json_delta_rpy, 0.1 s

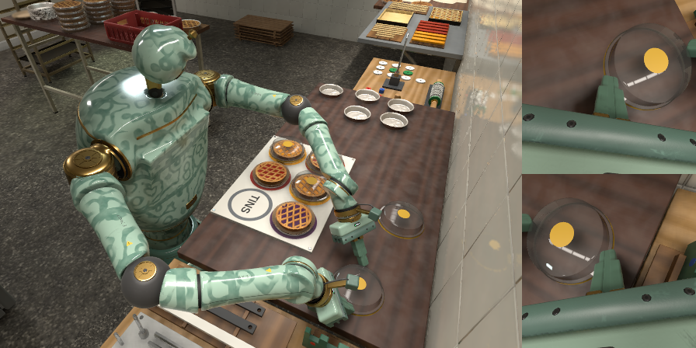R 723 -153 29, 54 37 -76, 57 -82 0, 0. L 723 -4 29, 53 -36 -77, -56 -83 -1, 0. Base. Camera 707 -590 790, -33 67 -66, 89 45 0

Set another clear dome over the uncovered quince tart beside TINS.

{}
